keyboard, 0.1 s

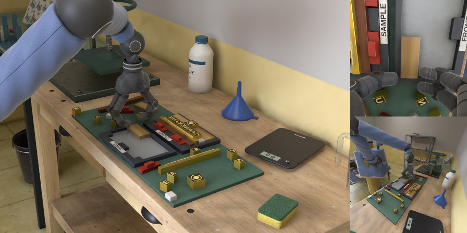R -128 702 1492, -1 100 0, -85 -1 -53, 36, tips 0 -30 159, 15 28 161, -15 28 161. Base. Camera 1626, 0 42 91, 100 -1 0

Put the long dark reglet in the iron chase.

> a4 r6 w17 e7 x12 thumb 0 1 -1 index 0 -1 -1 middle 0 -1 -1
